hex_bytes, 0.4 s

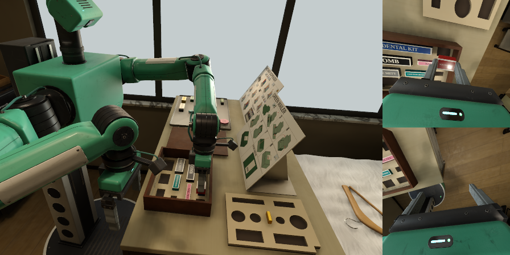R -134 435 390, 1 100 0, -19 0 -98, 110. L 58 542 582, 0 99 -14, -9 -14 -99, 42. Base. Camera 1469, 2 49 87, 100 -4 0

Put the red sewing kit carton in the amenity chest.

80080080080080080000080A7B89FD7E37E47FCA94800800800
